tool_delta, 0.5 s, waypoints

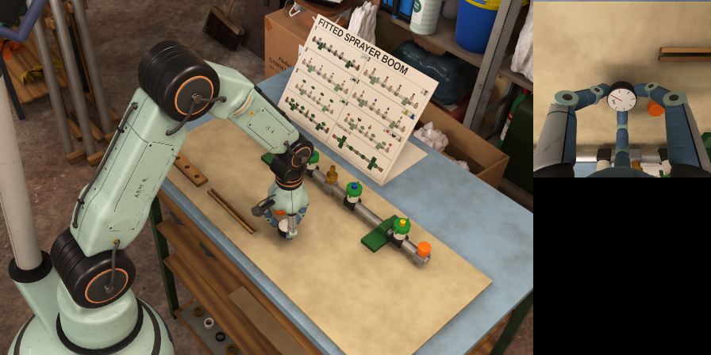R 50 1062 893, 0 100 0, -17 0 98, 41, tips 0 -29 147, 24 14 147, -24 14 146. Base. Camera 1104, 0 71 70, 100 0 0

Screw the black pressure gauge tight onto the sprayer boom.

R496514478500500490482t500510496i487492495m511493495 B500500500
